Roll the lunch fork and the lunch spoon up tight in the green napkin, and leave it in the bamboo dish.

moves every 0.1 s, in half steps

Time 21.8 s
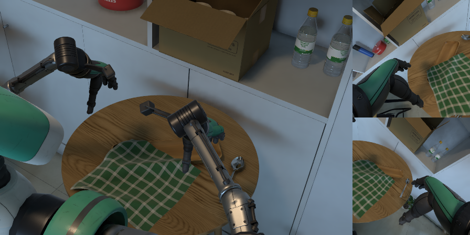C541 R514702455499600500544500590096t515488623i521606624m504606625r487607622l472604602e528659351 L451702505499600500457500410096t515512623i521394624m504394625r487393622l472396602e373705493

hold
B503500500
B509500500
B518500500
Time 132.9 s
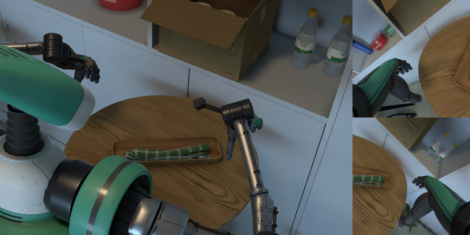C541 R544724487500600501542499591096t515485621i521611621m504612622r488610620l472607600e544705384 L433723542499600500456499410080t515501625i521406626m504406626r487405622l472404607e338676509

Rt500503501i500498501m500499500
R501500499500500500500t500509503i500495502m500498501
Rt500518504i500491503m500496501
R500500500t500496499i500501500m500500501
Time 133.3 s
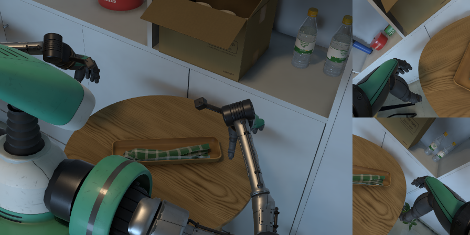C541 R544724486500600501544500590093t515498625i521603624m504608623r488610620l472607600e544703383 L433724542499600500456499410080t515501625i521406626m504406626r487405622l472404607e338676509

Rt500495499i500501500m500499501
R500500500t500502500i500498500m500497501
Rt501515502i500492502m500494501
hold
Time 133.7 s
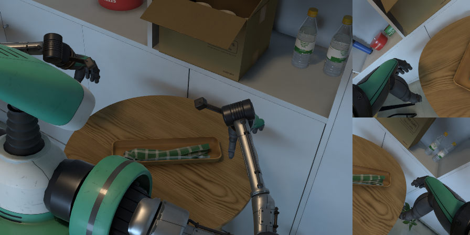C541 R544724486500600500544500590090t515498625i521602624m504606624r488610620l472607600e544704383 L433724542499600500456499410080t515501625i521406626m504406626r487405622l472404607e338676509

Rt500508501
hold
hold
hold
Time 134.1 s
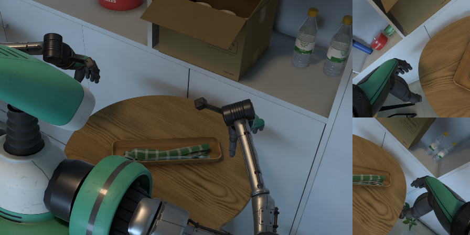C541 R544724486500600500544500590080t515506626i521599625m504604624r488610620l472607600e544704383 L433724542499600500456499410080t515501625i521406626m504406626r487405622l472404607e338676509

hold
hold
hold
hold
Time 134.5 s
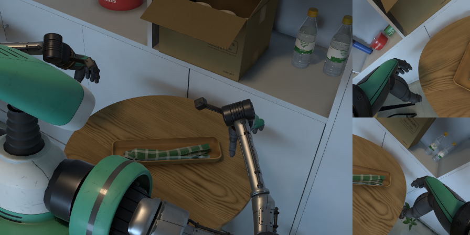C541 R544724486500600500544500590080t515506626i521598625m504604624r488610620l472607600e544704383 L433724542499600500456499410080t515501625i521406626m504406626r487405622l472404607e338676509

done
